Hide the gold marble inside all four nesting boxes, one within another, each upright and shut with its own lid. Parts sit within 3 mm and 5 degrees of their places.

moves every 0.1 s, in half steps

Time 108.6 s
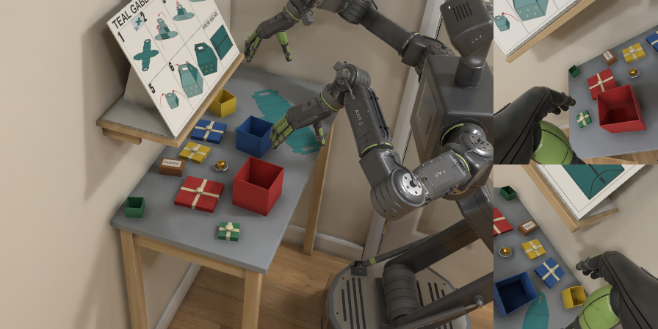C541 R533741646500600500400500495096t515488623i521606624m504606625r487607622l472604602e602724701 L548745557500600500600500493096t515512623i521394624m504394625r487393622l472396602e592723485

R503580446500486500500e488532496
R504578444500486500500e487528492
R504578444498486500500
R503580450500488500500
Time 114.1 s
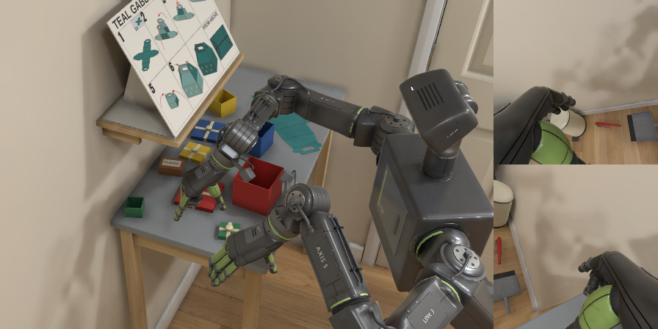C541 R486773522500600500405500467072t515488623i515605624m506544580r490540572l479538572e540739599 L511745452499600500600501508096t515512623i521394624m504394625r487393622l472396602e565723387

Rm501499495r500500498l500500491
Rr500500498
Rm500500497r500501497l500500498
R497500506500504500500t500509502i500485502l500501497
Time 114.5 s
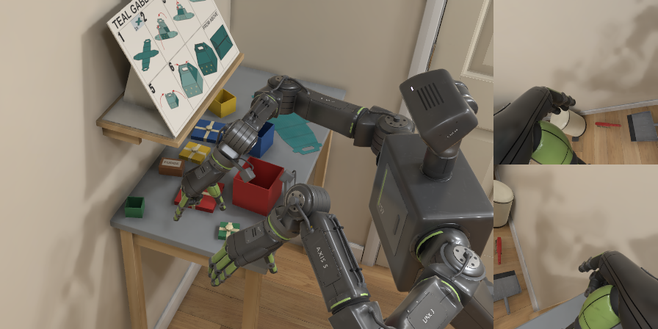C541 R486773522500600500405500467072t515488623i515605624m507544575r490540568l479538562e540739599 L511745452499600500600501508096t515512623i521394624m504394625r487393622l472396602e565723387

R484506516500516500500t500512502i500483502
R470510526500528502500t500512501i500485501l500500498
R463514533500534502500t500511500i500489500
R461516537502536502500t500509500i500489500
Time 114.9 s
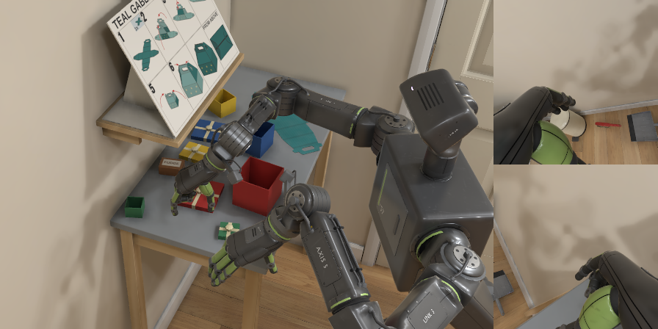C541 R480776527499600500401499485048t515502625i515587626m506544574r490541566l478539560e540740598 L511745452499600500600501508096t515512623i521394624m504394625r487393622l472396602e565723387

R461516537502538502500t500510500i500489500
R463514537501538506500t500510500i500489500
R463514535500536512500t500509500i500488500
R465514532502534516500t500509500i500487500
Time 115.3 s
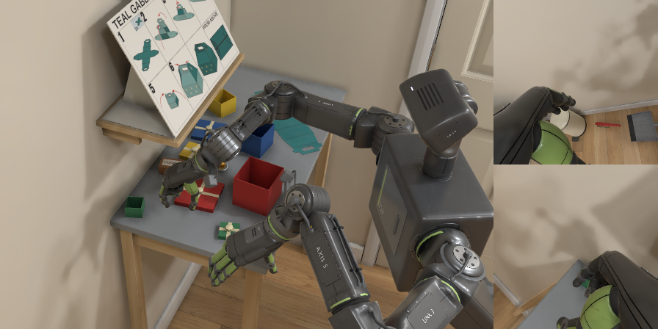C541 R471780535495600501401495513030t515513625i515572626m506544574r490541566l478539560e538742596 L511745452499600500600501508096t515512623i521394624m504394625r487393622l472396602e565723387

R467514532504534517500t500509500i501487500
R467514532506534517500t500510500i500493500e490504483
R465514532506532517500t500512500i500495500
R463512531506534515500t500513499
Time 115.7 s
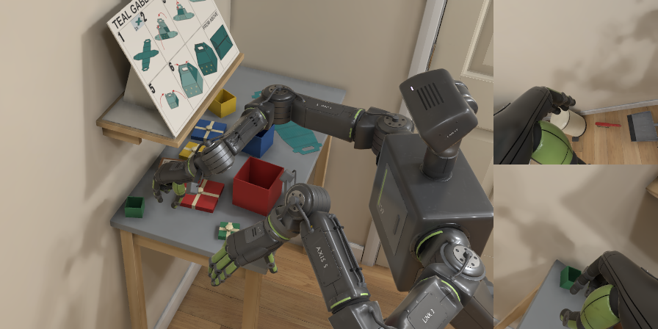C541 R463783542483598507409482537012t515525625i515561626m506544574r490541566l478539560e537744593 L511745452499600500600501508096t515512623i521394624m504394625r487393622l472396602e565723387

R463514531506536513500t500508498i501490497r500500499
R463514533507536511500t500503499i500499499
R463516533505536507500t500506499i501494498
R461516535503536505500t501516495i502486494m500500497r500500497l501501498
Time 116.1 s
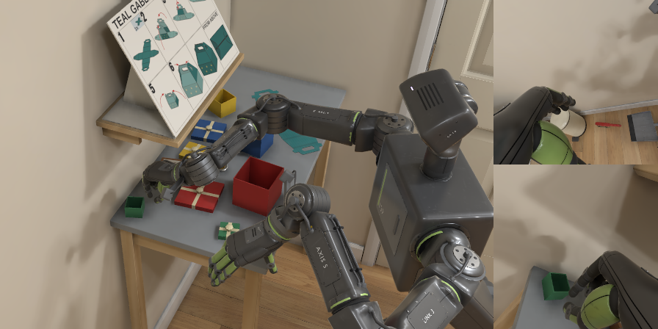C541 R454787550480597516424474560001t515533624i516556624m506544574r490541566l478539559e533747586 L511745452499600500600501508096t515512623i521394624m504394625r487393622l472396602e565723387

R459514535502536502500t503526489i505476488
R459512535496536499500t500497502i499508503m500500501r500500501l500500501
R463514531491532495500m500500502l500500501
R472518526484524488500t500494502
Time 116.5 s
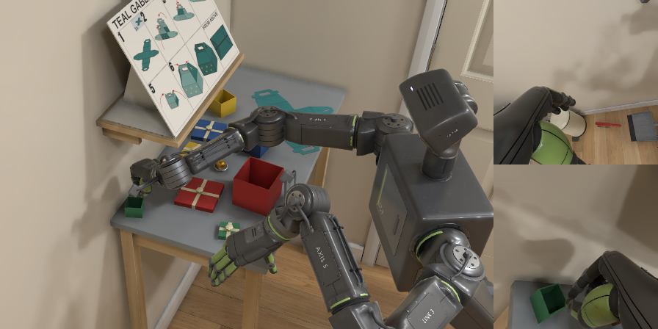C541 R445791557486597518442477578000t515538624i516555625m506544574r490540565l479539559e530748574 L511745452499600500600501508096t515512623i521394624m504394625r487393622l472396602e565723387

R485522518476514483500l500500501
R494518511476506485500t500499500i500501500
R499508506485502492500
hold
